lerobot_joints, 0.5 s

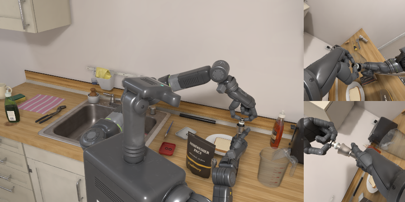R joints 19 8 -24 122 -13 -32 119, 518 -42 242, 54 80 26, 81 -58 6, 0, tips 64 97 78, 23 43 57, 5 43 52, -12 41 46, -28 39 50. L joints 109 10 -72 72 97 -75 2, 493 -91 328, 6 -2 -100, -43 90 -4, 3, tips 18 -34 105, 18 -61 108, 7 -44 67, -10 -42 60, -22 -40 54. Torso joints 315. Base. Camera -418 -475 865, 64 62 -45, 70 -71 2
{"right_j1.pos": 18.5, "right_j2.pos": 7.7, "right_j3.pos": -23.6, "right_j4.pos": 121.7, "right_j5.pos": -12.7, "right_j6.pos": -32.0, "right_j7.pos": 119.5, "right_grip.pos": 0, "right_thumb_x.pos": 63.9, "right_thumb_y.pos": 96.5, "right_thumb_z.pos": 78.4, "right_index_x.pos": 22.8, "right_index_y.pos": 43.0, "right_index_z.pos": 57.1, "right_middle_x.pos": 5.5, "right_middle_y.pos": 42.5, "right_middle_z.pos": 51.7, "right_ring_x.pos": -12.2, "right_ring_y.pos": 41.5, "right_ring_z.pos": 46.4, "right_little_x.pos": -28.3, "right_little_y.pos": 38.8, "right_little_z.pos": 49.8, "left_j1.pos": 109.4, "left_j2.pos": 9.7, "left_j3.pos": -72.4, "left_j4.pos": 72.0, "left_j5.pos": 97.5, "left_j6.pos": -75.1, "left_j7.pos": 2.1, "left_grip.pos": 4, "left_thumb_x.pos": 17.6, "left_thumb_y.pos": -33.8, "left_thumb_z.pos": 105.4, "left_index_x.pos": 18.0, "left_index_y.pos": -60.6, "left_index_z.pos": 107.7, "left_middle_x.pos": 6.6, "left_middle_y.pos": -43.9, "left_middle_z.pos": 66.7, "left_ring_x.pos": -10.0, "left_ring_y.pos": -41.8, "left_ring_z.pos": 59.5, "left_little_x.pos": -21.7, "left_little_y.pos": -40.2, "left_little_z.pos": 54.0, "t1.pos": 314.8, "forward.pos": 0.0, "left.pos": 0.0, "turn_left.pos": 0.0}

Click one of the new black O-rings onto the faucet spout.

{"right_j1.pos": 18.8, "right_j2.pos": 7.8, "right_j3.pos": -23.7, "right_j4.pos": 121.9, "right_j5.pos": -12.5, "right_j6.pos": -32.8, "right_j7.pos": 119.3, "right_grip.pos": 0, "right_thumb_x.pos": 64.5, "right_thumb_y.pos": 95.4, "right_thumb_z.pos": 79.5, "right_index_x.pos": 22.9, "right_index_y.pos": 44.9, "right_index_z.pos": 55.8, "right_middle_x.pos": 5.2, "right_middle_y.pos": 45.5, "right_middle_z.pos": 52.2, "right_ring_x.pos": -12.1, "right_ring_y.pos": 43.4, "right_ring_z.pos": 45.7, "right_little_x.pos": -28.7, "right_little_y.pos": 40.2, "right_little_z.pos": 49.3, "left_j1.pos": 109.2, "left_j2.pos": 9.7, "left_j3.pos": -72.3, "left_j4.pos": 71.3, "left_j5.pos": 97.5, "left_j6.pos": -75.1, "left_j7.pos": 1.5, "left_grip.pos": 7, "left_thumb_x.pos": 17.7, "left_thumb_y.pos": -31.4, "left_thumb_z.pos": 105.3, "left_index_x.pos": 18.0, "left_index_y.pos": -62.1, "left_index_z.pos": 107.7, "left_middle_x.pos": 6.5, "left_middle_y.pos": -43.9, "left_middle_z.pos": 66.9, "left_ring_x.pos": -10.0, "left_ring_y.pos": -41.9, "left_ring_z.pos": 59.4, "left_little_x.pos": -21.2, "left_little_y.pos": -40.1, "left_little_z.pos": 54.5, "t1.pos": 314.8, "forward.pos": 0.1, "left.pos": 0.0, "turn_left.pos": 0.0}
